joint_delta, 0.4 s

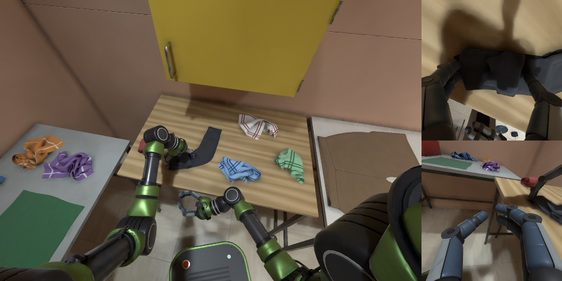R joints -18 -17 95 72 -80 -13, 367 80 800, 48 85 -21, 87 -42 26, 14, tips 0 -16 145, 12 15 147, -12 15 147. L joints -10 16 86 35 -88 113, 566 73 801, -1 3 -100, 16 -99 -3, 112, tips 0 67 145, 12 -62 147, -12 -62 147. Torso joints 600. Base. Head -9 54. Camera 105 -11 1595, 57 -9 -81, -15 -99 0

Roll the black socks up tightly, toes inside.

Rt500499501i500500500m500499500 L508497504504495495513t500507500i500492500m500492500 B500500500 E500500
